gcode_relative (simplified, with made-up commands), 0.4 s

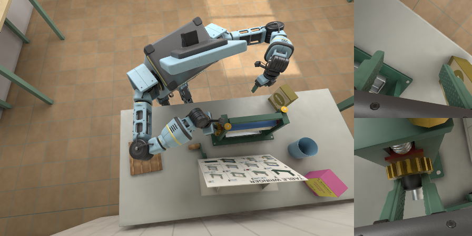R 440 -65 1039, 26 44 -86, 86 -51 0, 24. L 419 299 1074, 0 0 -100, 15 99 0, 80. Base. Camera 577 -404 1962, -31 21 -93, 60 80 -2

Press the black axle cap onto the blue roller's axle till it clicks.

T1 G91 G1 X3.3 Y6.2 Z0.0 A0.0 B0.0 C0.0 S0.0
M100 (base) -0.4 -0.7 -0.1
